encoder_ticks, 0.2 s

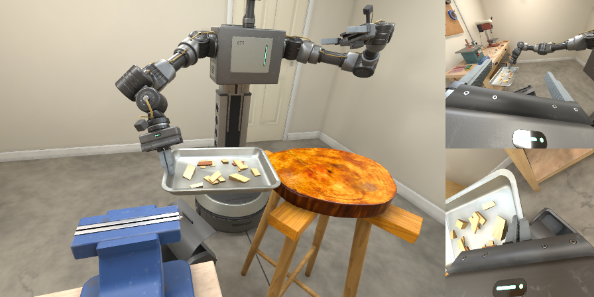R joints 62 40 -31 52 -70 -29 -92, 735 -454 892, 55 16 -82, -16 -95 -29, 3. L joints 72 54 -39 108 -42 36 -112, 515 169 1259, 9 -99 -7, -94 -6 -34, 110. Torso joints 701. Camera 1298 -463 1264, -85 25 -47, 25 97 5
2759,2498,1697,2634,1254,1720,1005,3,2870,2661,1609,3282,1566,2452,777,110,701

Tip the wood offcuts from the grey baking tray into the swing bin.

2726,2553,1708,2626,1279,1761,979,0,2869,2662,1610,3283,1566,2452,778,110,701
